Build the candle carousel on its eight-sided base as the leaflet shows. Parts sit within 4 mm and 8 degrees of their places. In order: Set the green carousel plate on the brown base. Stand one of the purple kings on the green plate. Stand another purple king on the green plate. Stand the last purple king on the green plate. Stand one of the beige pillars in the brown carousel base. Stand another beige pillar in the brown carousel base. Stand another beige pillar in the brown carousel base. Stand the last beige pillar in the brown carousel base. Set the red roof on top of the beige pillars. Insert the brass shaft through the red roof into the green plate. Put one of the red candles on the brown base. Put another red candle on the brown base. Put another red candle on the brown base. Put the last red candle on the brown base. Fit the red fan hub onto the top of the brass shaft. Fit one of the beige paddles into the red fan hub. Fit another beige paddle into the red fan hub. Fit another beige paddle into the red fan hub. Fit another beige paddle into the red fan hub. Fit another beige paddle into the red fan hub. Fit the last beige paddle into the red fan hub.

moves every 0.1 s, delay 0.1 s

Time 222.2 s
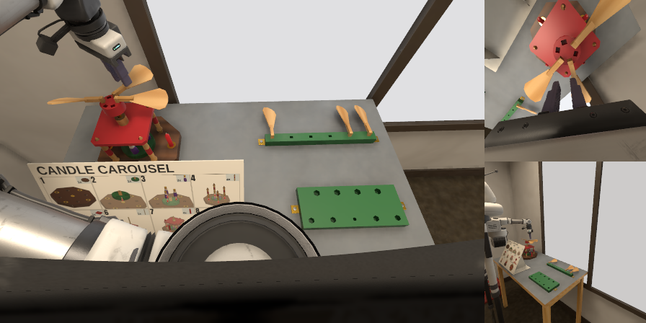C560 R426599367502600505418498558020e414539274 E498560

R550499503499548500500e497523520
R546504503499549501500e500519522
R545506502499549501500
R545508502499548500500
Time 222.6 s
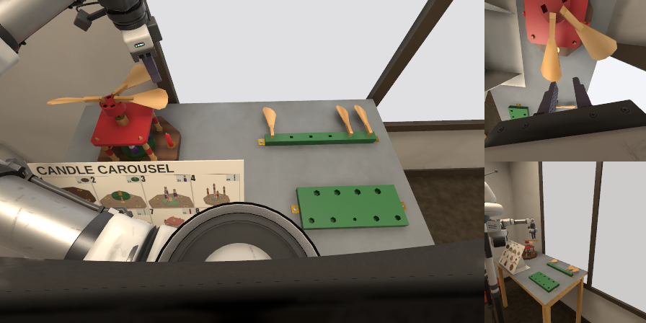C560 R446597368504600502470499596030e415545281 E498560

R544510502499548500500
R543512502500549500500
R543513501500549500500
R543514501500548500500
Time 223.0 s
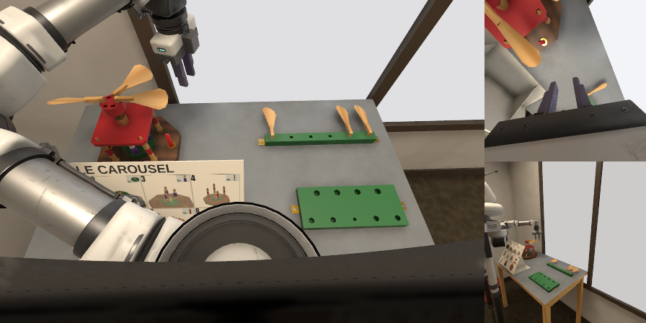C560 R465601369504600499540499592030e417550291 E498560

R542515501500548501500
R542516502500549501500
R542517501500549500500e516517529
R541517501500548500500
